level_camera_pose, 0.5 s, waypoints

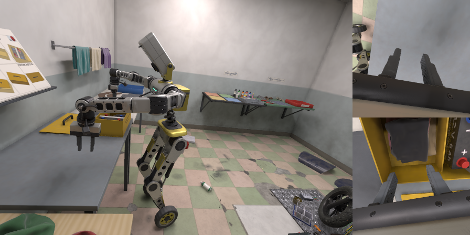R -451 383 1266, -1 100 0, 23 0 -97, 56. L -355 438 634, -7 100 0, -97 -7 -23, 39. Base. Camera 1400, 5 35 94, 99 -13 0
R387596566499600500523500403056 L411609409493600500403493477039 B500500500

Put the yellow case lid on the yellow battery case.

R372597559493600502557506418053
